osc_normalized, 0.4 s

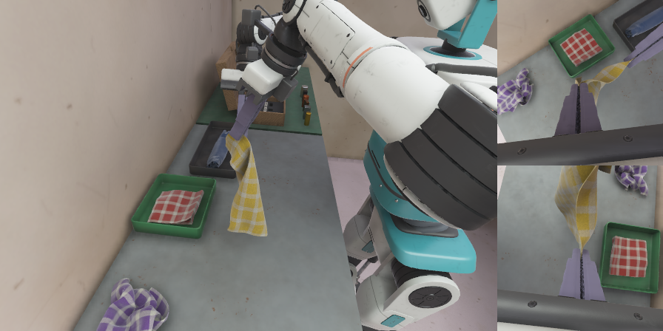R 484 -18 252, 1 44 -90, 100 1 1, 2. L 476 119 343, 40 -16 -90, -41 -91 -2, 3. Base. Camera 408 623 624, 7 -81 -58, -99 -12 4

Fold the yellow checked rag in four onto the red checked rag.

[-0.009, -0.078, 0.116, -0.405, -0.045, -0.014, 1.00, 0.019, 0.034, -0.128, -0.231, 0.072, 0.352, 1.00, 0.000, 0.000, 0.000]
